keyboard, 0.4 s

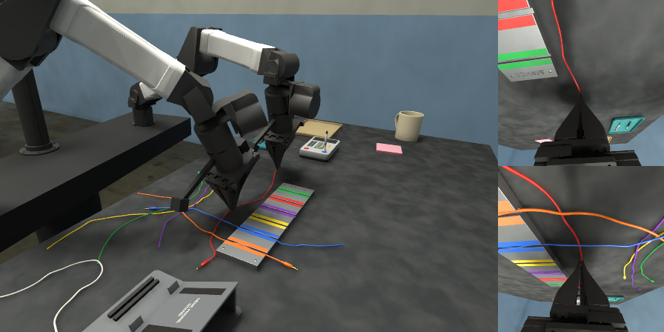R -28 341 573, 32 87 39, -76 -1 65, 1. L 82 322 749, 19 93 32, -87 0 50, 0. Camera 361, 1 40 92, 100 -2 0

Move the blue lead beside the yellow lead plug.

R> a2 f5 w2 i1 e1 x1 L> w2 e1
